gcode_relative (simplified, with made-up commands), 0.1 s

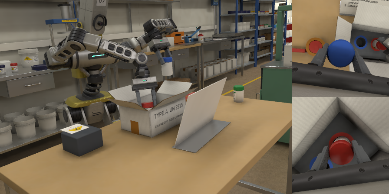R 533 21 117, 34 -12 -93, -36 -93 -1, 56. L 408 244 278, 49 8 -87, 16 -99 0, 56. Base. Camera 1532 -647 455, -81 54 -24, 57 82 -7

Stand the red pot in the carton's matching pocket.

T1 G91 G1 X0.0 Y0.0 Z-1.7 A0.0 B0.0 C0.0 S79.9
T2 G91 G1 X0.0 Y0.0 Z0.0 A0.0 B0.0 C0.0 S46.0
